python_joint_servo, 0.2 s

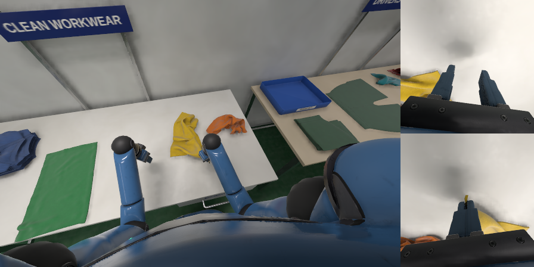R joints -16 -2 119 -2 -110 -5, 420 -126 896, 12 0 -99, -34 94 -4, 4. L joints 0 4 119 4 -111 -29, 473 204 934, 20 -6 -98, 51 86 5, 46. Torso joints 707. Base. Head -12 55. Camera 101 -15 1622, 56 -12 -82, -21 -98 0
right.servo_j([-0.279, -0.033, 2.073, -0.035, -1.920, -0.082])
right.gripper.move(0.004)
left.servo_j([0.005, 0.070, 2.075, 0.068, -1.946, -0.512])
left.gripper.move(0.046)
torso.move(0.707)
base.move(0.000, 0.000, 0.000)
head.move(-0.211, 0.961)

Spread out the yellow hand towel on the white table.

right.servo_j([-0.278, -0.033, 2.073, -0.034, -1.919, -0.085])
right.gripper.move(0.000)
left.servo_j([-0.099, 0.118, 1.962, 0.044, -1.922, -0.491])
left.gripper.move(0.043)
